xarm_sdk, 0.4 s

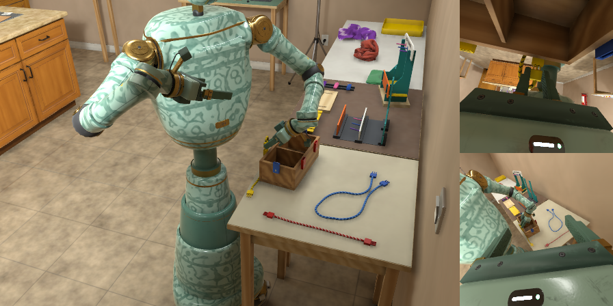R 412 -195 568, -7 93 -37, 100 8 0, 110. L 180 190 141, -64 -33 -70, 45 -89 1, 24. Base. Camera 1370 -780 1068, -71 47 -53, 57 82 -3
right.set_servo_cartesian([412.2, -194.6, 568.0, 179.8, -68.2, 94.6])
right.set_gripper_position(850)
left.set_servo_cartesian([179.8, 190.3, 140.6, 179.1, 45.6, 25.9])
left.set_gripper_position(183)
base.move(0.0, 0.0, 0.0)

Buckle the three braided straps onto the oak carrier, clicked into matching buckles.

right.set_servo_cartesian([412.5, -194.4, 568.0, 179.8, -68.2, 94.6])
left.set_servo_cartesian([179.9, 190.4, 130.1, 179.1, 45.2, 26.0])
left.set_gripper_position(1)
base.move(0.0, -0.1, 0.0)
